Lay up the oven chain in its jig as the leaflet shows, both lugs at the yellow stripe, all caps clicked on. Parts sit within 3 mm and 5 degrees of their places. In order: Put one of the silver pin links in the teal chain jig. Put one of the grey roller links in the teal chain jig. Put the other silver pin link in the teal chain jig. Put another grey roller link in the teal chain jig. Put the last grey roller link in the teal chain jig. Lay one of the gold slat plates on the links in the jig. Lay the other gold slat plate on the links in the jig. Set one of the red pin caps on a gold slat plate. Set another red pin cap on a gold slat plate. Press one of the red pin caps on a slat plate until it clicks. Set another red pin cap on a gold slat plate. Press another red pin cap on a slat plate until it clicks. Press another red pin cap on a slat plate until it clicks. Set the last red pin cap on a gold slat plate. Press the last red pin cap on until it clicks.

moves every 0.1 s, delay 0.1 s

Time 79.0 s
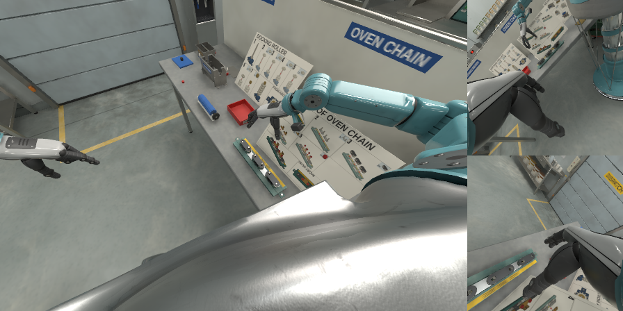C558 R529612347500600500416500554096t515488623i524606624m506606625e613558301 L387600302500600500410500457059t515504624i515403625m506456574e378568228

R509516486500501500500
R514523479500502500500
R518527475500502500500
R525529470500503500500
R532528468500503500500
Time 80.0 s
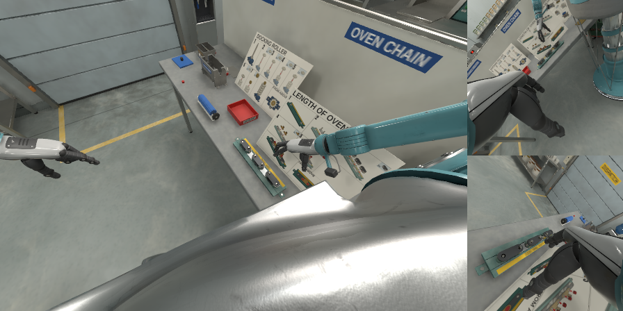C558 R559626322500600501421500562096t515488623i524605624m506606625e623525289 L387600302500600500410500457059t515504624i515403625m506456574e378568228

R539461502499505500500
R532455509500505500500
R526453515500504500500t500506502i500498501m500498500
R521452520500504500500t500512501i500492501m500492500
R518452524500505500500t500515501i500488501m500488500
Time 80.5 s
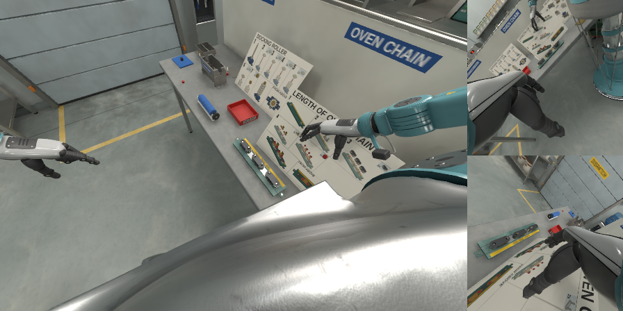C558 R574606326500600500426500568096t515490624i524604625m506605625e620504277 L387600302500600500410500457059t515504624i515403625m506456574e378568228

R518454527500506500500t500511500i500488500m500488500
R519457529500506500500t500510500i500490500m500488500
R524465530500507500500t499512500i500489500m500488500
R529475530500509500500t500512500i500489500m500488500
R537492527500510500500t500511500i500489500m500488500
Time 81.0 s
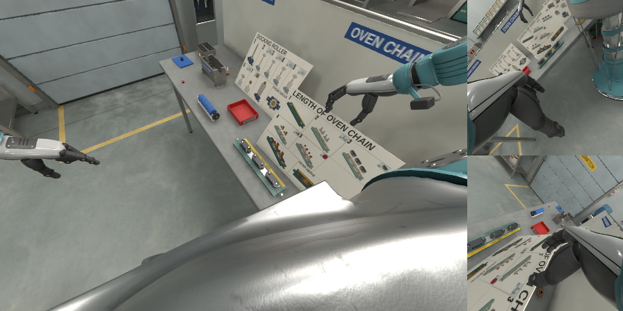C558 R585584341500600500435500576061t515510625i523585626m506586625e609486274 L387600302500600500410500457059t515504624i515403625m506456574e378568228

R543508521500511500500t500510500i500489500m500488500
R545523515500511500500t500509500i500488500m500488500
R545531510500510500500t500509500i500487500m500488500
R543536505500510500500t500509500i500494500m500495500
R542539503501510500500t500504500i500494500m500494500
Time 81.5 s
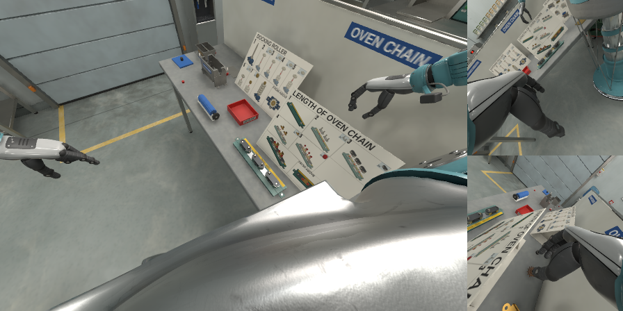C558 R608592350500600499450500587028t515525625i523567626m506568626e614493279 L387600302500600500410500457059t515504624i515403625m506456574e378568228

R540541502501509499500t500504500
R538542501500509499500t500503499i500496499m500497499
R535544500500510499500t500502500i500499500m501499500
R532545500500510499500
R528542500500509499500
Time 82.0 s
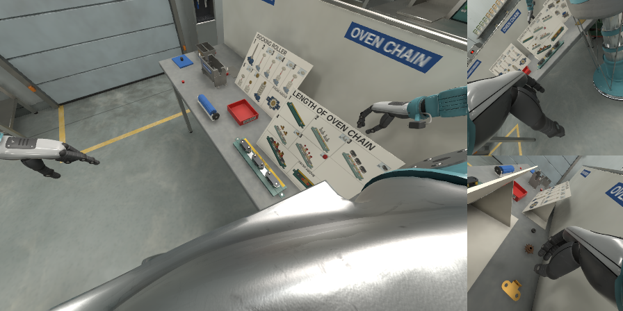C558 R628614350499600500466500594018t515530624i523563625m506564625e623513282 L387600302500600500410500457059t515504624i515403625m506456574e378568228

R523538501500509499500
R515530502501507499500
R509522501501505499500
R505511501500503500500
hold
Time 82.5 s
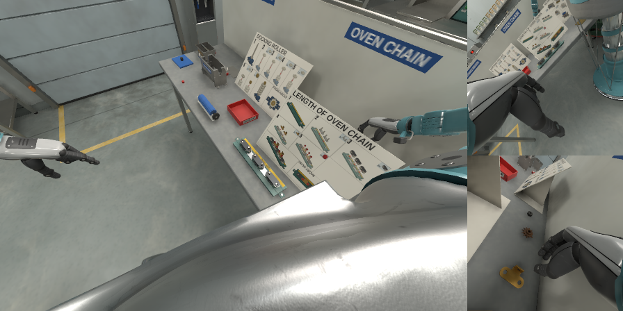C558 R637631351500600500478500598019t515530625i523563626m507564626e625529285 L387600302500600500410500457059t515504624i515403625m506456574e378568228

R500500500
hold
R500500500
hold
R500501500
R499506500
R497514500
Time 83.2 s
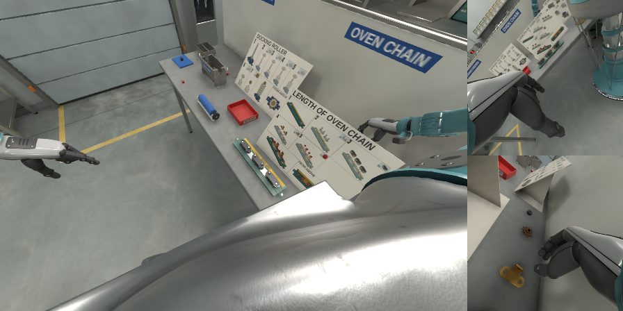C558 R637632351500600500478500598019t515530625i523563626m507564626e625530286 L387600302500600500410500457059t515504624i515403625m506456574e378568228

R496524500
R495532500
R496535501500500499500
R497533501t500503500i500496500m500497500
R498527500t500506500i500494500m500494500
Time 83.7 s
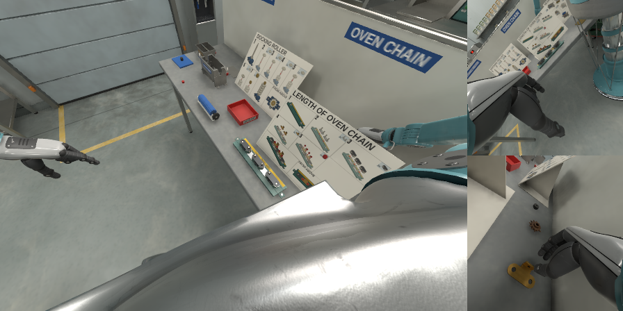C558 R635646351500600500478500598019t515530625i523563626m507564626e624540289 L387600302500600500410500457059t515504624i515403625m506456574e378568228

R499520499t500506500i500493500
R500515500t500506499i500493499m500494499
R500511500t500506499i500493499m500494499
R500507500t500505500i500494500m500494500
R500504501t500499500i500499500m499495500
